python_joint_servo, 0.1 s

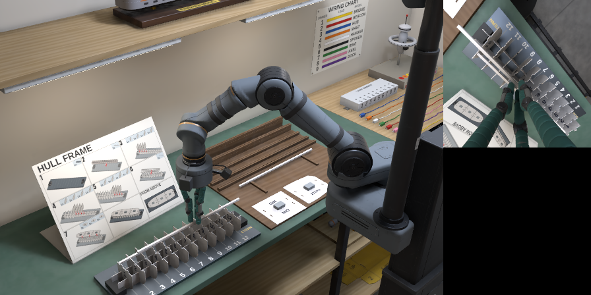R joints -74 26 40 89 -16 59 -58, 383 458 104, 1 0 -100, -100 0 -1, 12. Torso joints 809. Base. Camera -621 1228 1125, 64 -56 -53, -65 -76 1
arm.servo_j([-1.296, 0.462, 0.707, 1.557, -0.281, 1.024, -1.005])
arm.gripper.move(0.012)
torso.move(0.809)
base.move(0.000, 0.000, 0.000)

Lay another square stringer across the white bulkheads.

arm.servo_j([-1.292, 0.403, 0.764, 1.448, -0.291, 1.076, -0.971])
arm.gripper.move(0.000)
